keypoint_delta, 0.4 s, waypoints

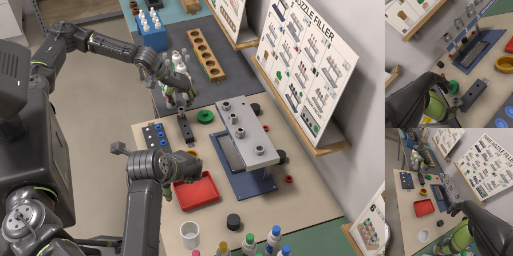R -75 834 578, 0 100 -1, 56 1 83, 72, tips 15 3 125, 24 90 126, 6 90 126, -10 40 66, -22 39 59. L -96 1039 1072, -1 100 0, -100 -1 -2, 38, tips 15 -20 124, 24 -73 126, 6 -74 126, -10 -40 66, -21 -39 59. Base. Camera 1151, -4 74 67, 100 5 0

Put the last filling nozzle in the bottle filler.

R500500500497499496502500503t500500500i500500500m500500500r500500500l501500500 L500521499511500501488499500t500495500i500506500m500506500r500500500l500500500 B500500500
